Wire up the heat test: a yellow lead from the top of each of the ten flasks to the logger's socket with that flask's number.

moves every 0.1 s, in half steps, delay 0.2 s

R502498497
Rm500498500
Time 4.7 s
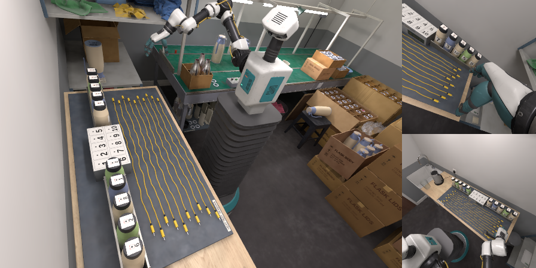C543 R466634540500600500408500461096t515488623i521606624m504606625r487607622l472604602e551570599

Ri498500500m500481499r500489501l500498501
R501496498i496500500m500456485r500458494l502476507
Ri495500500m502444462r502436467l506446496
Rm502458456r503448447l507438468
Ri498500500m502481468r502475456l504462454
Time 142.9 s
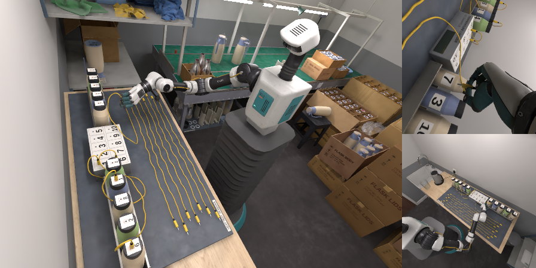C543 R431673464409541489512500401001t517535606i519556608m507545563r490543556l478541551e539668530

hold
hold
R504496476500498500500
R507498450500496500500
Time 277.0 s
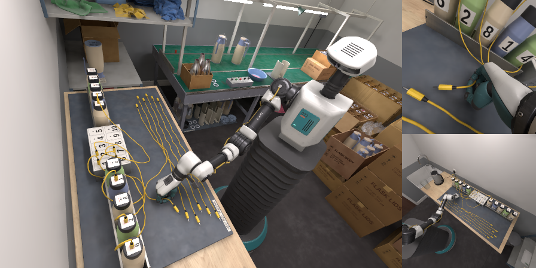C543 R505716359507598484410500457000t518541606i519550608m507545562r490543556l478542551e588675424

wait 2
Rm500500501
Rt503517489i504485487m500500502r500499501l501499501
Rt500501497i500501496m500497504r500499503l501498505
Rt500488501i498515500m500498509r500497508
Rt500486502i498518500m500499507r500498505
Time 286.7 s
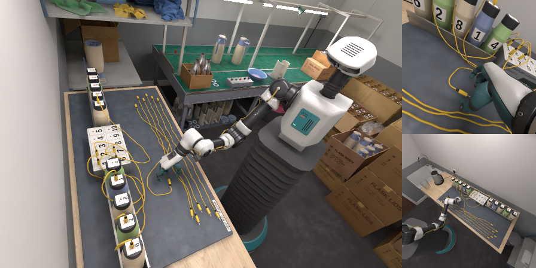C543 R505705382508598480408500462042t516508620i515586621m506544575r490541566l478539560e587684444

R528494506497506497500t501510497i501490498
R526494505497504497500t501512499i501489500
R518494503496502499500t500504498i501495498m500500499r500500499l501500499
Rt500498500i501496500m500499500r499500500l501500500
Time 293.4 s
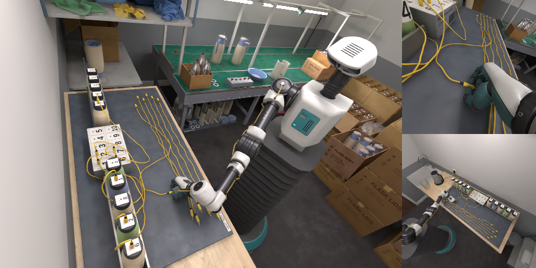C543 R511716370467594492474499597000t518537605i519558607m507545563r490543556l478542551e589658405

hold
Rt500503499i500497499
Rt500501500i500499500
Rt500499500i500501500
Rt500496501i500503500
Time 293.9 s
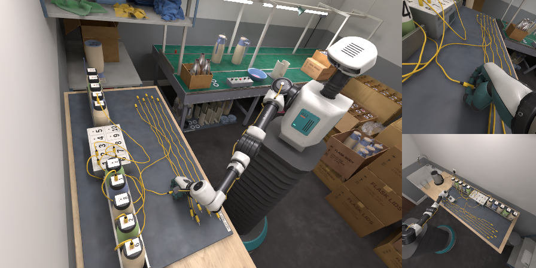C543 R511716370467594491474500597000t518537605i519558607m507545563r490543556l478542551e589659405

Rt500495501i500504500
hold
Rt500497500i500503500
Ri500501500
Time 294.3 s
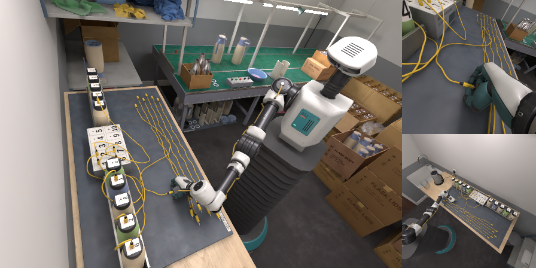C543 R511716370467594491474500597004t518534606i519561607m507545563r490543556l478542551e589659405

Rt500498500
hold
hold
hold
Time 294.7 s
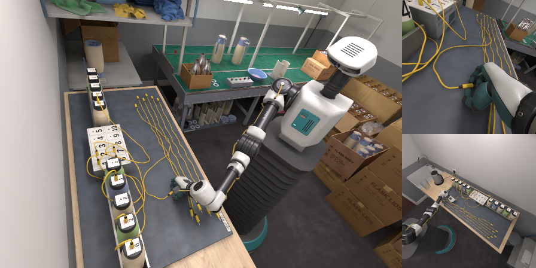C543 R511716370467594491474500597007t518532605i519563607m507545563r490543556l478542551e589659405

hold
R502488501
R502480501i499500500
R503472499500498500500m500500501
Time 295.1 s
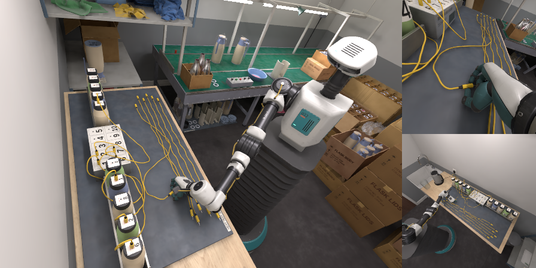C543 R511716370467594491474500597008t519531605i519563607m507545563r490543556l478542551e589659405

R504472500500492500500m500499504r500499502l500499501
R504472501501482498500t499499500i500501500m500500506r500498506l501498505
R501474503503470497500t499499501m500500506r500498504l500498504
R501470503504460495500i500501501m500500506r500497504l501498504
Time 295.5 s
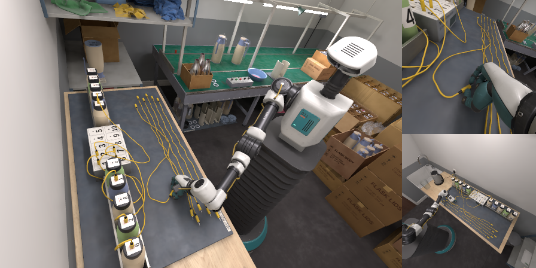C543 R511712369467594491472500596008t518531606i518563607m507544564r490543556l478542551e591661406

R501470503505454493500m500499505r500498504l500499504
R501470503505456493500
R502474501504462495500m500500502
R502478501503472497500r500500502l501500502
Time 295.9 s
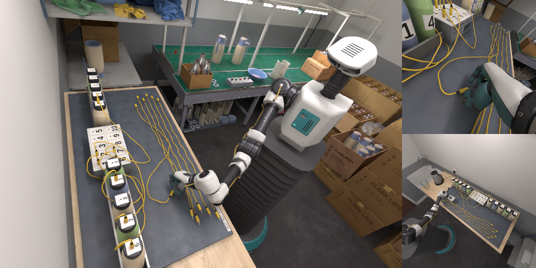C543 R512707370475596485448500585009t518530606i518564608m507544572r490540562l478539556e595668410

R502482501503480499500
Rr500501501
R503494499500496500500r500501501
hold
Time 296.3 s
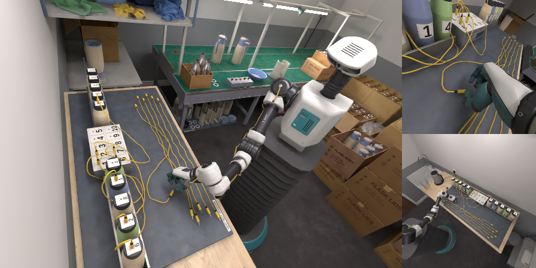C543 R512703370481597482430499572009t518530607i518564608m507544574r490539565l479539559e597672413

hold
hold
R502496501501490498500
R500496500504476495500
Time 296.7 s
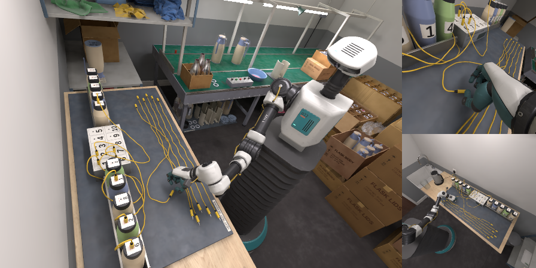C543 R512703370481597482429500571009t518530607i518564608m507544574r490540566l479539560e597672413

R498494499507460494500
R498492499511448493500
R498494499513440494500
R496492499512438496500
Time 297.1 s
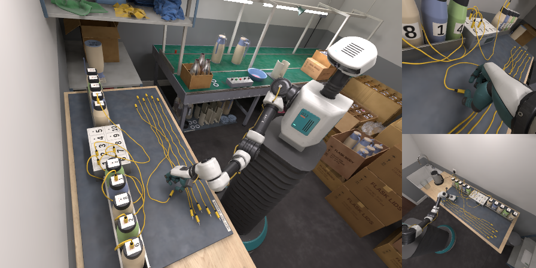C543 R511702369487598482419500558009t518530607i518564608m507544574r490540566l479539560e597674415

R496492499514436497500
R496492499516436497500
R496492499515436499500
R499494497515436501500
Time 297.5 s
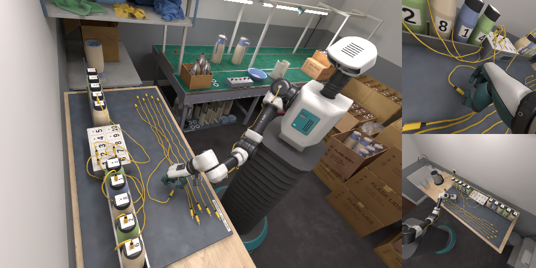C543 R510702370498599488402500518009t518530607i518564608m507544574r490540566l479539560e596676419

R499494497514436503500
R499494497513436505500
R497496497514436507500
R499496497514436509500
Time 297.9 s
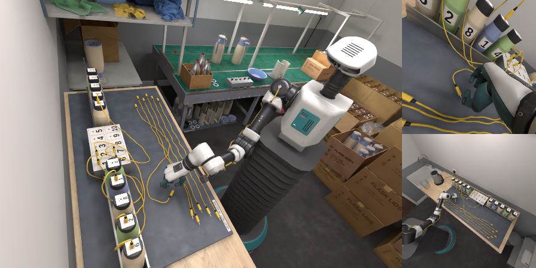C543 R509701369500600500406500467009t518530607i518564608m507544574r490540566l479539560e593677423

R499496497512436509500
R499496497511436511500
R499496497508438512500
R499498497508436514500
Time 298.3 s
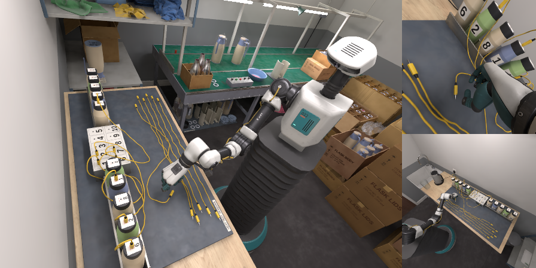C543 R508701369492599508430500428009t518530607i518564608m507544574r490540566l479539560e590678426

R501498498506436513500
R501498498505436515500
R499498497503436516500
R499500497501436515500
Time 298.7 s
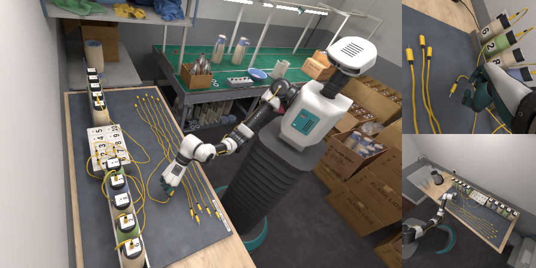C543 R507701368480598507469500405009t518530607i518564608m507544574r490540566l479539560e585677430

R501500498499436515500
R500502500499436515500
R500502500497438514500
R500502500495436513500
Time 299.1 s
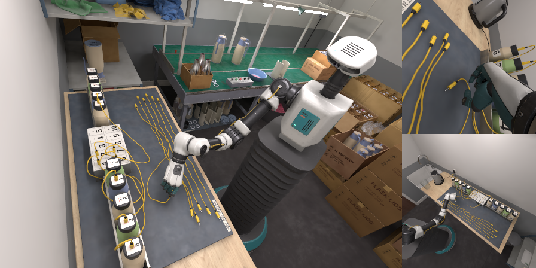C543 R506702367468595495515500401009t518530607i518564608m507544574r490540566l479539560e580676434

R500500500493436514500
R500502500491436514500
R501502498491442512500
R500500500492448510500
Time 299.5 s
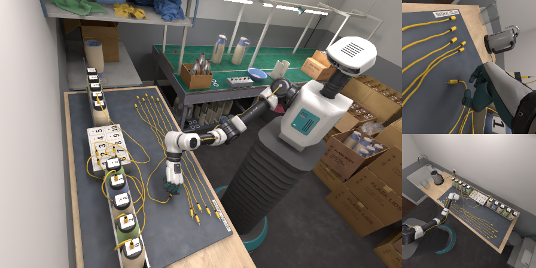C543 R505703367465591476557500418009t518530607i518564608m507544574r490540566l479539560e573671437

R503500499493458506500
R502498501494470504500
R504498501497484501500
hold
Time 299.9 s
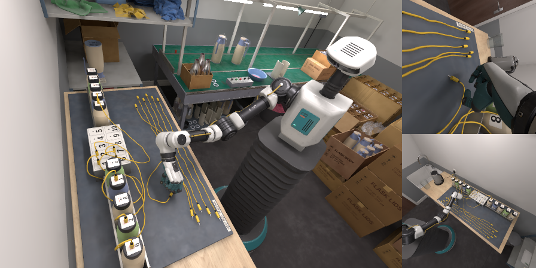C543 R505704366471587461580500440009t518530607i518564608m507544574r490540566l479539560e567664435

hold
hold
hold
R516514497
R525534496499500502500
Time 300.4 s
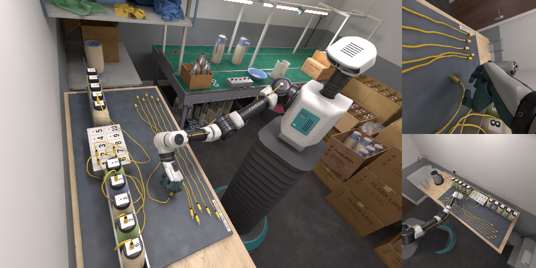C543 R505704366473587458584500446009t518530607i518564608m507544574r490540566l479539560e565662434

R527548497
R518546498
R513536500
R506524500
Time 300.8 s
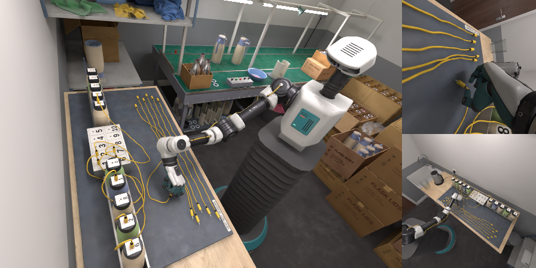C543 R508710365473586458584500446009t517530607i518564608m507544574r490540566l479539560e568665435

R506518502
R505520504
R505520504
hold
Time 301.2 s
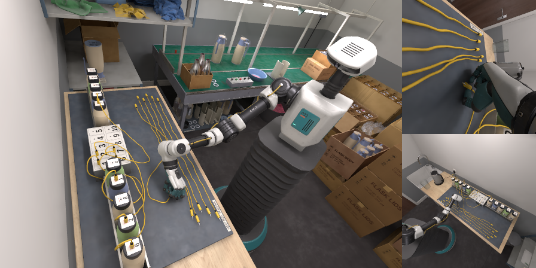C543 R510715365472586457584500446009t517530606i518564607m507544574r490540566l479539560e569666435

Rt501499501
hold
Ri499501503
Rt501504501i500497502
hold
Ri500497502
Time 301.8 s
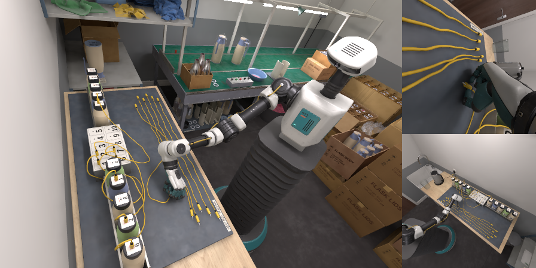C543 R510716365472586457584500446009t517530605i518564606m507544574r490540566l479539560e569666435

Rt501502501i500497502
Rt501502501i500497502
Rt501498500i500501501
Rt501500499i500498500r500500499l500500499
